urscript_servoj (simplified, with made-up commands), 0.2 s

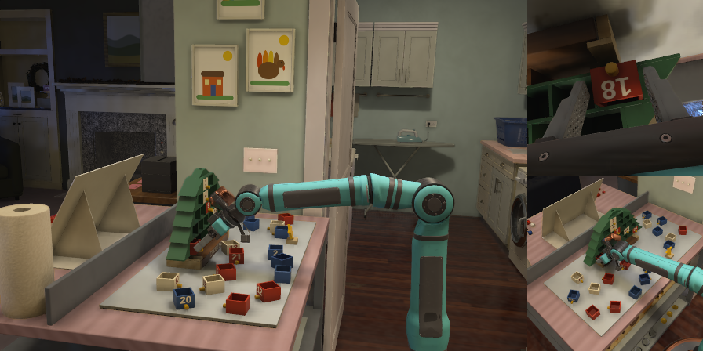R joints -12 -3 101 -5 38 8, 767 136 98, 70 9 -71, -12 99 0, 58. Base. Camera 71 1576 638, 31 -93 -19, -95 -32 2
servoj([-0.2083, -0.0598, 1.7587, -0.0958, 0.6591, 0.1351])
rq_move(121)
set_base([0.000, 0.000, 0.0000])

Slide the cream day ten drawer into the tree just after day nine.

servoj([-0.2106, -0.0765, 1.7780, -0.0984, 0.6580, 0.1390])
